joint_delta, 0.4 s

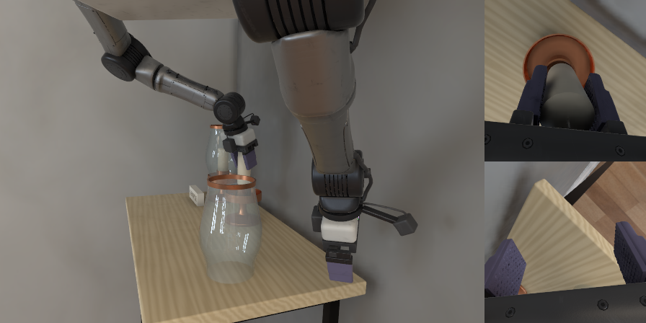R joints -62 -6 11 117 2 -31 92, 35 -301 92, 39 -16 -91, -89 18 -42, 94. L joints 61 12 -110 93 37 -58 -115, 423 -58 180, 30 -23 -93, -61 -79 0, 38. Torso joints 644. Base. Camera -573 -208 351, 97 16 -16, 16 -99 2

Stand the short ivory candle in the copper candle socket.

L479491492459486528493462 B500500500
